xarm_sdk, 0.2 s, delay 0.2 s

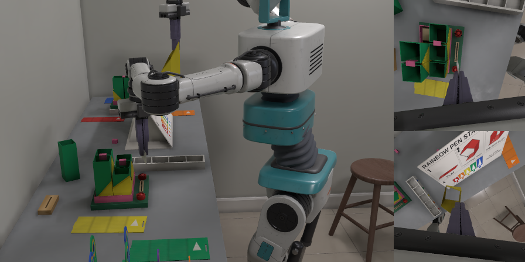R 525 -198 399, 0 0 -100, -22 -98 0, 0. L 379 301 169, 0 0 -100, -71 -70 0, 2. Base. Camera -375 1451 719, 42 -84 -34, -90 -44 -2
right.set_servo_cartesian([524.7, -197.7, 399.3, 179.9, 0.0, -12.6])
right.set_gripper_position(2)
left.set_servo_cartesian([378.8, 300.7, 169.0, 179.8, -0.1, -45.6])
left.set_gripper_position(12)
base.move(0.0, 0.0, 0.0)

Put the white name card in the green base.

right.set_servo_cartesian([525.5, -197.1, 400.1, 180.0, 0.1, -12.7])
right.set_gripper_position(0)
left.set_servo_cartesian([379.1, 300.7, 168.9, 179.8, -0.1, -45.6])
left.set_gripper_position(1)
base.move(5.4, 1.2, 13.5)
